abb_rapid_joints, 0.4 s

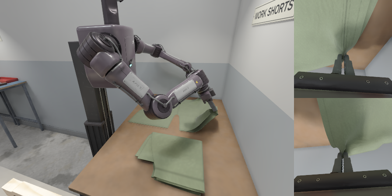R joints 42 1 -50 78 -48 -85 105, 584 52 151, 54 -9 -83, 16 99 0, 3. L joints 65 64 -91 76 -36 -5 89, 594 421 60, 47 -8 -88, 16 99 0, 6. Torso joints 830. Base. Camera 330 -688 538, -16 90 -40, 99 16 -4
T_ROB_R: MoveAbsJ [41.9,0.7,-49.7,77.9,-48.4,-85.1,105.4], vmax, fine, tool0;
T_ROB_R: g_MoveTo 3.2;
T_ROB_L: MoveAbsJ [64.6,64.3,-90.6,76.3,-36.1,-5.2,89.1], vmax, fine, tool0;
T_ROB_L: g_MoveTo 6.0;
Set_torso [829.6];
Set_base [0.0,0.0,0.0];

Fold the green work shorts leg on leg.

T_ROB_R: MoveAbsJ [37.5,0.7,-49.3,87.3,-49.4,-92.7,106.5], vmax, fine, tool0;
T_ROB_R: g_MoveTo 0.0;
T_ROB_L: MoveAbsJ [62.9,68.7,-89.9,81.7,-31.0,-6.1,88.8], vmax, fine, tool0;
T_ROB_L: g_MoveTo 4.5;
